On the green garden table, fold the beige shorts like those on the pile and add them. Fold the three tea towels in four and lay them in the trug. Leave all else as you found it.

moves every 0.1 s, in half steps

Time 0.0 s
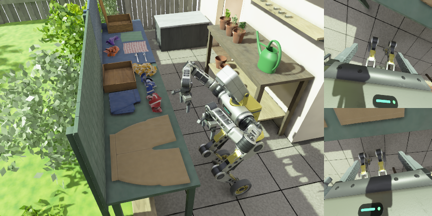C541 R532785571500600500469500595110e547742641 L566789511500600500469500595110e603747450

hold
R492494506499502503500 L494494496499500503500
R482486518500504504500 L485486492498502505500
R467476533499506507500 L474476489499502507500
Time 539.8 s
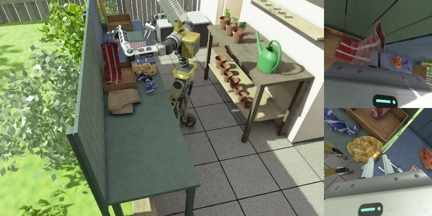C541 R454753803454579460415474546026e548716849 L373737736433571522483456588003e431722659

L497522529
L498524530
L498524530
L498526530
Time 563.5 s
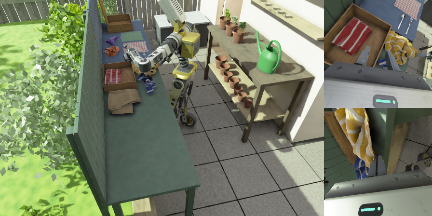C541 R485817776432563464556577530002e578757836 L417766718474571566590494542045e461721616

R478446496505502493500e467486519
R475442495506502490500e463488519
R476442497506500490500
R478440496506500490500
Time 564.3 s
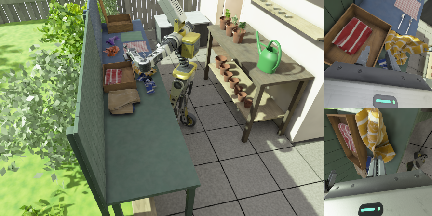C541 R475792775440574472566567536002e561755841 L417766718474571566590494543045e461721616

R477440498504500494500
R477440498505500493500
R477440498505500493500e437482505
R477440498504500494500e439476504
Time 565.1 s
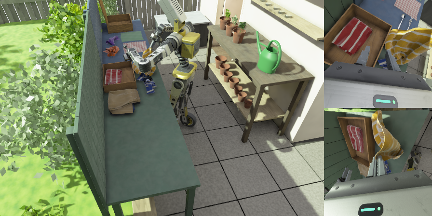C541 R465765774447582477572557539002e536747841 L417766718474571566590494543045e461721616

R480438501504500494500
R479438502504500494500
R479438504506500495500
R481438503506502495500
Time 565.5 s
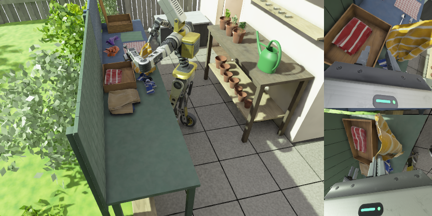C541 R461752775451585480574553541002e524739840 L417766718474571566590494543045e461721616

R484438504504502494500
R485438506504500494500
R488438506504500495500
R488436506504500495500
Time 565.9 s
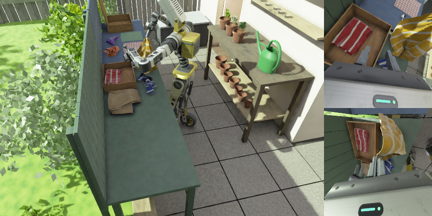C541 R458738776454587483577549542002e516730837 L417766718474571566590494543045e461721616

R486436507504500494500e482434496
R486438507504500494500e487428497
R487438509504502495500e493428495 L500500500
R487438509503502496500e496432493
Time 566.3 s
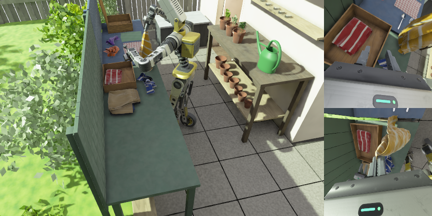C541 R455725778458590486579544543002e513716836 L417766718474571566590494543045e461721616

R486436512503500496500e496436488
R488436511504500495500e497436486
R489436513504500495500e499440485
R489436513504500495500e505436484
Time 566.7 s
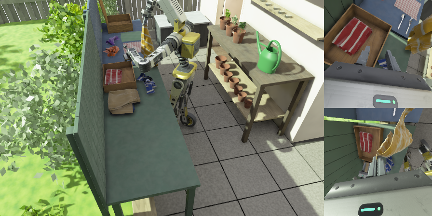C541 R452711780461591488580540544002e513702833 L417766718474571566590494542045e461721616

R489438514504500495500e506436481
R489438514504500495500e510436479
R489438514504500495500e512434476
R490436516503502496500e513438473
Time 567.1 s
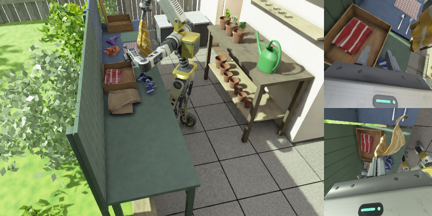C541 R450697784464593490582536545002e515688829 L417766718474571566590494543045e461721616

R492438515503502496500e509444469
R494450514503500496500e508454471
R496464509503500496500e504468478
R498482505
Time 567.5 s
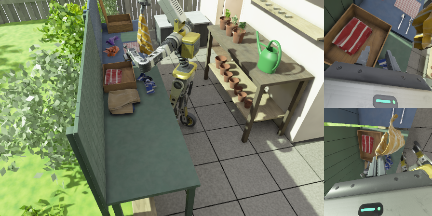C541 R449687786467594492583533545002e516678823 L417766718474571566590494542045e461721616

hold
hold
hold
hold
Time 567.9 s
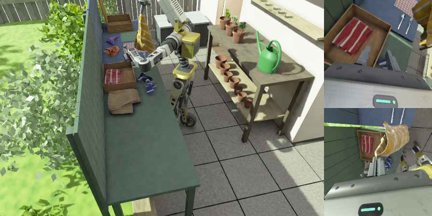C541 R449687786467594492583533545002e516678823 L417766718474571566590494542045e461721616

hold
hold
hold
hold
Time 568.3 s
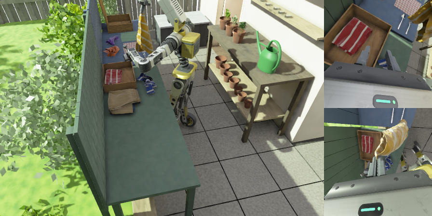C541 R449687786467594492583533545002e516678823 L417766718474571566590494542045e461721616

hold
hold
hold
hold
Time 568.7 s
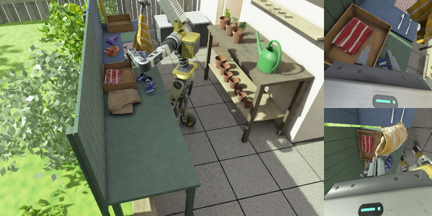C541 R449687786467594492583533545002e516678823 L417766718474571566590494542045e461721616

hold
hold
hold
hold
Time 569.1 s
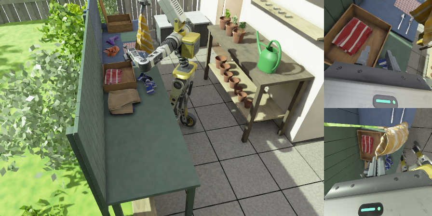C541 R449687786467594492583533545002e516678823 L417766718474571566590494542045e461721616

hold
hold
hold
hold
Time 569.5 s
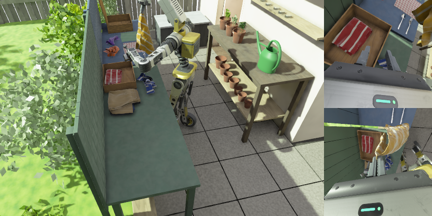C541 R449687786467594492583533545002e516678823 L417766718474571566590494542045e461721616

hold
hold
hold
hold
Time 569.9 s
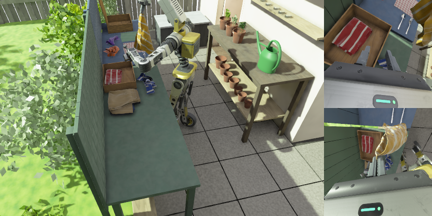C541 R449687786467594492583533545002e516678823 L417766718474571566590494542045e461721616

hold
hold
hold
hold
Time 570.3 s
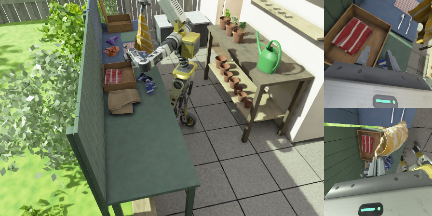C541 R449687786467594492583533545002e516678823 L417766718474571566590494542045e461721616

hold
hold
hold
hold
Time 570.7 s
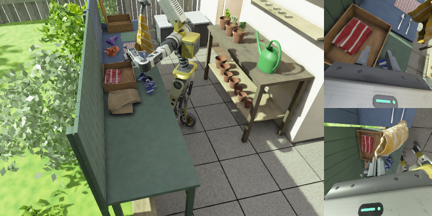C541 R449687786467594492583533545002e516678823 L417766718474571566590494542045e461721616

hold
B499500497
B498500489
B495500478
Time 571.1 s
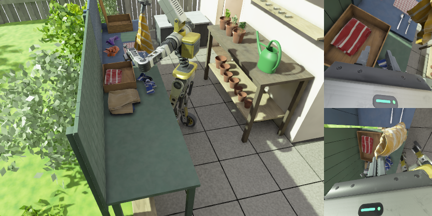C541 R451687788466594493584533543002e518678823 L418766720475571566591494541045e460721617

L501500502 B493500467
B490500458
R501498502 L501500502 B488501449
R501500502 B486501440
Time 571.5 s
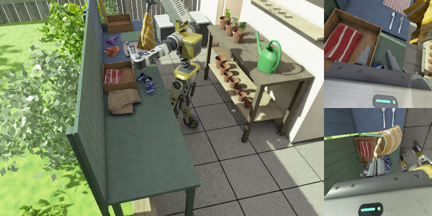C541 R464687797466594497589533531002e534678823 L423766735485571569596494528045e451721626

R503500501 B485501433
B484501428
L501498502 B483501424
B483501422
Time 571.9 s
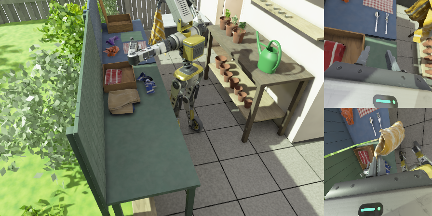C541 R489687808466594505594533511002e562678818 L435766757500571571600494506045e439721643

B483501421
L500500500500502500500 B482502421
B482502422
B484501426
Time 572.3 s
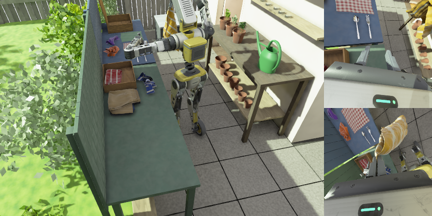C541 R518687813468594513594533489002e590678806 L452766776518571568598494482045e430721665

B485501431
B486501438
B488501445
B490500454
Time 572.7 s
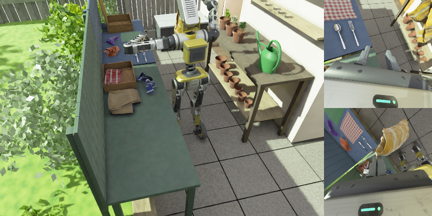C541 R540687813471594518590533472002e611678792 L469766788530571564593494464045e426721684

R498500501 B492500464
R498500501 L499500498 B494500474
L496500497500498500500 B496500484
R496500500
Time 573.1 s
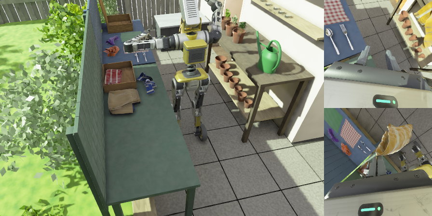C541 R548687811472594520588533466002e619678784 L475766791533571562591494458045e426721692

B495500500
B489500501
B480500500
B472500499
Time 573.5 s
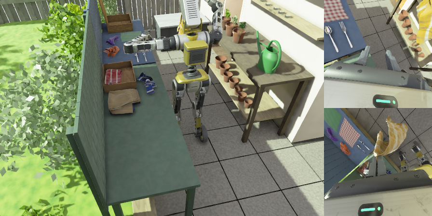C541 R548687806472594520588533466002e620678780 L476766786533571562591494459045e427721688

B465500499
R501498497 B459500499
B453500499
B448500499
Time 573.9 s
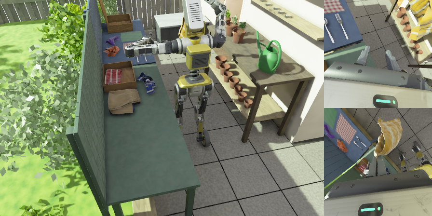C541 R553687788472594520588533466002e623678762 L480766768533571562591494458045e430721671

B443500499
B438500498
B434500498
B432500499
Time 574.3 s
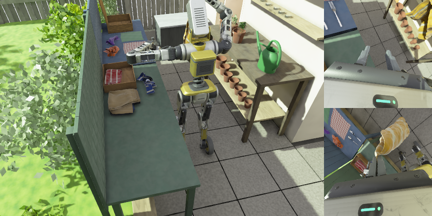C541 R559687761472594520588533465002e629678736 L486766741534571562591494458045e436721646

B430500499
B428500498
B428500498
B428500499
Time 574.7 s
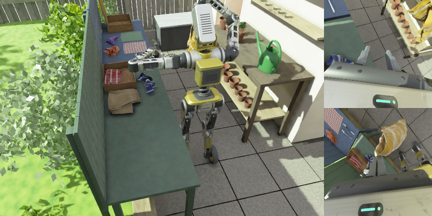C541 R566687730473594521588533465002e636678706 L493766711534571562590494458045e442721616

B430501499
B431501499
B434500498
B438500499
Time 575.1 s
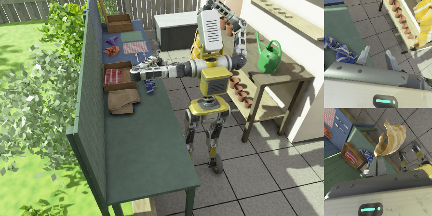C541 R572687701473594521587533465002e642678676 L499766682534571562590494457045e448721587

B442500499
B447500499
B452500499
B458500499
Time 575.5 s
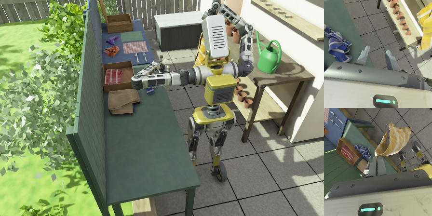C541 R576687679473594521587533464002e647678653 L504766660534571562590494457045e452721565

B465500499
B472500499
B479500500
B486500500
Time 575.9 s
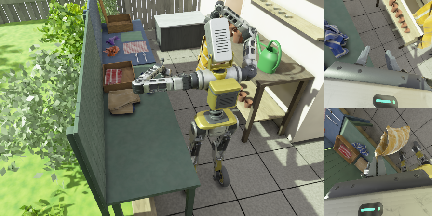C541 R579687668473594521587533464002e649678640 L506766649534571562590494457045e455721552

B493500500
hold
hold
hold
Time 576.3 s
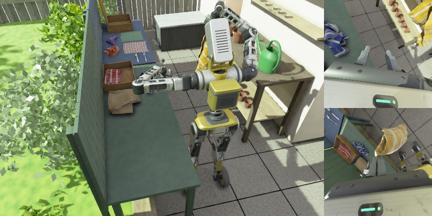C541 R579687668473594521587533464002e650678638 L506766649535571562590494457045e455721550

hold
hold
B500500501
B500500505
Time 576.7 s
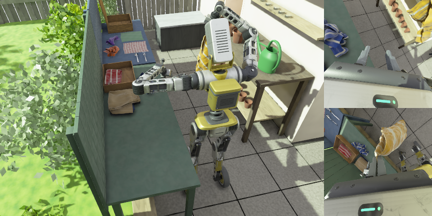C541 R579687668473594521587533464002e650678638 L506766649534571562590494457045e455721550

B500500510
B500500517
B500500524
B500500530
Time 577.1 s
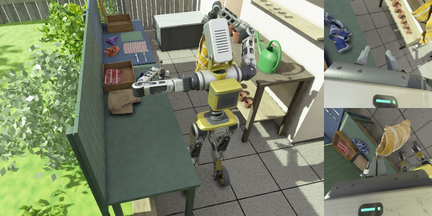C541 R572687667472594519589533469002e645678641 L501766644531571564592494462045e455721544

L499500498 B500500536
R497500499 B500500542
B500500547
B500500552
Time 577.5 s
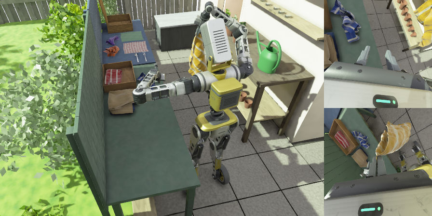C541 R557687664469594515592533481002e634678648 L490766632522571567597494475045e458721528

L497500499 B500500557
B500500562
B500500567
R500498500500498500500 B500500571
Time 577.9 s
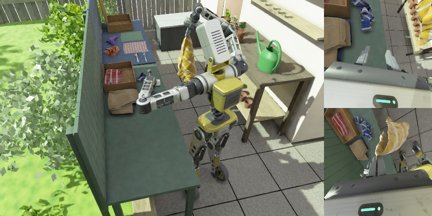C541 R537687656467594509594533499002e616678655 L476766612509571570600494494045e465721505

B500500574
R499500498 B500500576
B500500579
B500500582
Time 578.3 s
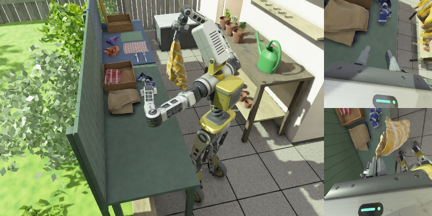C541 R514687642466594501592533522002e592678659 L466766584492571570598494517045e480721478

B500500584
B500500584
B500500585
B500500585
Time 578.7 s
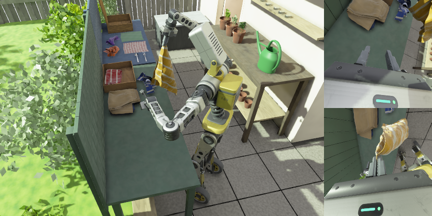C541 R494687621467594492583533544002e566678657 L462766553475571566591494541045e502721454

B500500585
B500500585
B500500584
B500500582
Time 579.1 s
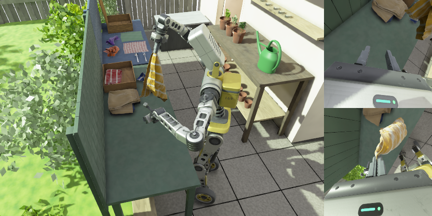C541 R481687595470594484569533564002e540678649 L467766522459571557577494563045e531721436

B500500579
B500500576
B500500573
B500500570
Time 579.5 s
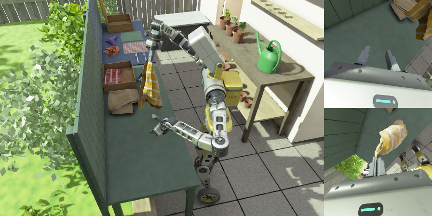C541 R474687570474594478553533578002e520678635 L477766495447571547561494579045e560721426

B500500567
B500500563
B500500557
B500500552
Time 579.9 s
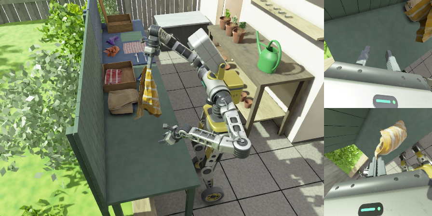C541 R473687550479594473538533586002e505678621 L490766476439571536546494589045e585721423

R499500503 B500500547
B500500542
B500500536
L499500503 B500500530
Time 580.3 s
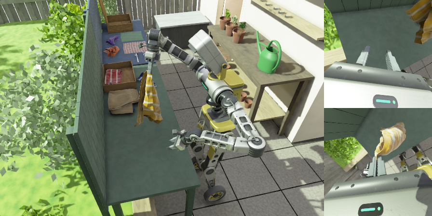C541 R474687536482594471527533590002e497678610 L500766465435571529534494594045e602721424

B500500524
B500500517
R499500503 L498500501 B500500511
hold
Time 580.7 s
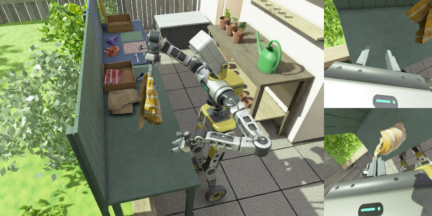C541 R475687531484594470523533592002e494678605 L504766462434571526530494595045e609721425

hold
hold
hold
hold
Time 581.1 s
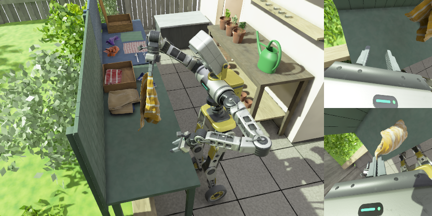C541 R475687531484594470523533591002e494678606 L504766462434571526530494595045e609721425

hold
hold
hold
hold
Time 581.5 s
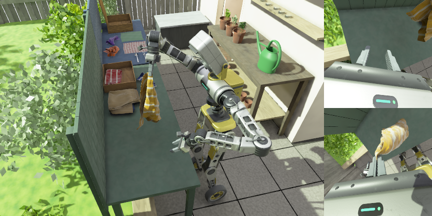C541 R475687531484594470523533591002e494678606 L504766462434571526530494595045e609721425

hold
hold
hold
hold
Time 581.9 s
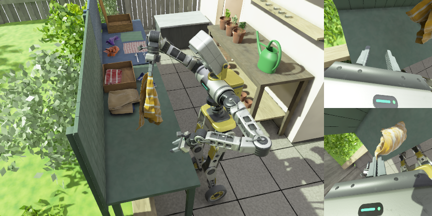C541 R475687531484594470523533591002e494678606 L504766462434571526530494595045e609721425

hold
hold
hold
hold
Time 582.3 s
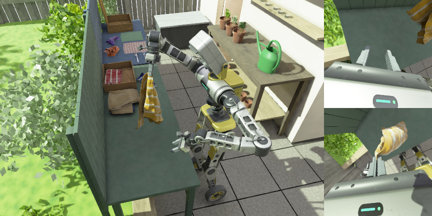C541 R475687531484594470523533592002e494678606 L504766462434571526530494595045e609721425

hold
hold
hold
hold
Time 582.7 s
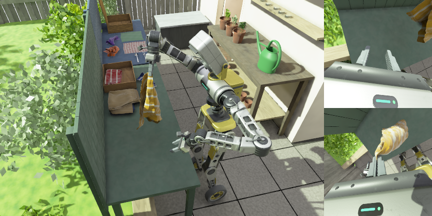C541 R475687531484594470523533592002e494678606 L504766462434571526530494595045e609721425

hold
hold
hold
hold
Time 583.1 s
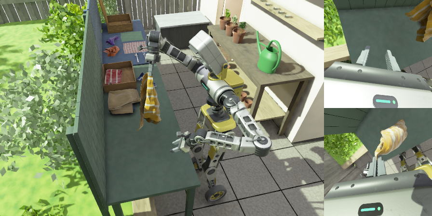C541 R475687531484594470523533592002e494678606 L504766462434571526530494595045e609721425

hold
hold
hold
hold
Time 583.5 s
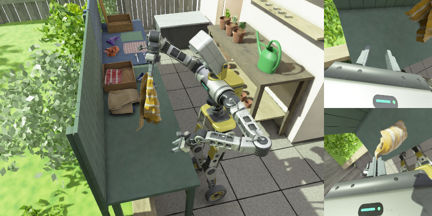C541 R475687531484594470523533592002e494678606 L504766462434571526530494595045e609721425

hold
hold
hold
hold
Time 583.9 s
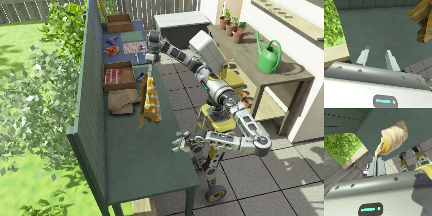C541 R475687531484594470523533591002e494678606 L504766462434571526530494595045e609721425

hold
hold
hold
hold
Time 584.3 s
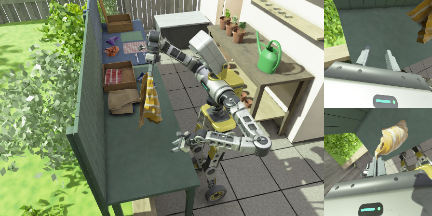C541 R475687531484594470523533591002e494678606 L504766462434571526530494595045e609721425

hold
hold
hold
hold
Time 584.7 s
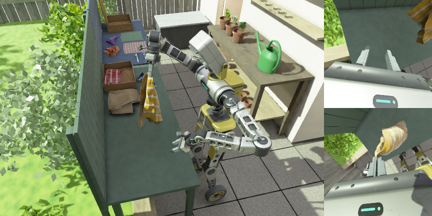C541 R475687531484594470523533591002e494678606 L504766462434571526530494595045e609721425

hold
hold
hold
hold
